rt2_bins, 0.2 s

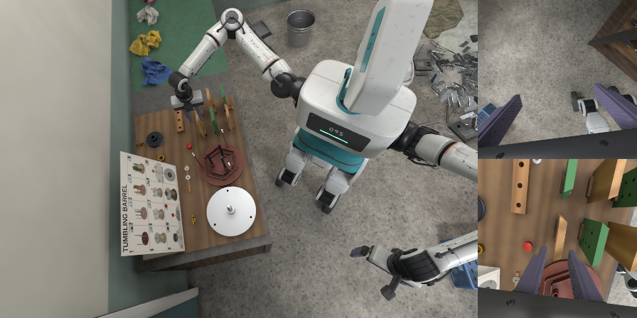R 249 -590 187, 0 -1 -100, -71 71 0, 37. L 428 311 240, 0 0 -100, 0 -100 0, 128. Base. Camera 625 12 1163, -29 -29 -91, -54 83 -10

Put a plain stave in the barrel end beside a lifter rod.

0 126 129 111 128 128 128 181 128 128 128 128 128 128 0 128 128 128
